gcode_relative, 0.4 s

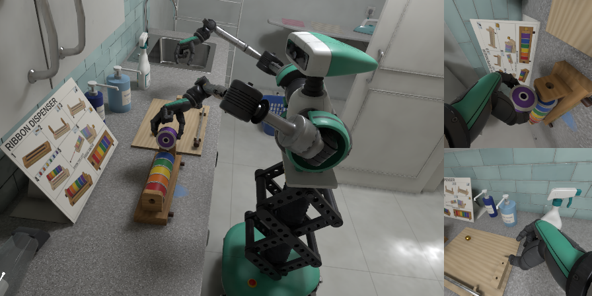R 553 -413 1114, -1 64 -77, 100 1 0, 22, tips 15 21 125, 15 73 125, 6 43 74, -10 40 66, -21 39 60. L 525 118 1064, 0 82 -58, -100 0 0, 63, tips 15 -8 125, 24 -86 125, 6 -85 125, -10 -43 56, -22 -42 51. Base. Camera 366 1059 1725, -3 -81 -59, -99 -5 13

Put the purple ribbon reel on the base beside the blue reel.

T2 G91 G1 X-0.5 Y-3.0 Z-9.9 A-2.2 B0.1 C0.0 S47.2
T2 M100 (thumb) -0.2 -4.2 -1.1
T2 M100 (index) 0.1 1.9 -0.3
T2 M100 (middle) 0.2 2.2 -1.0
